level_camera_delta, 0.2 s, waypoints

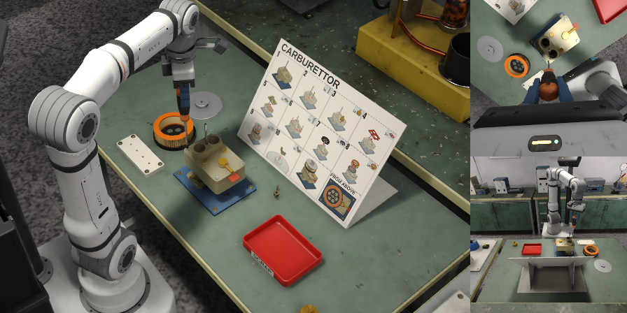R -120 1011 1130, 0 100 0, 12 0 -99, 31. Base. Camera 1292, 0 73 68, 100 0 0

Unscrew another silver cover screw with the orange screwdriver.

R499502502500435501469 B500500500
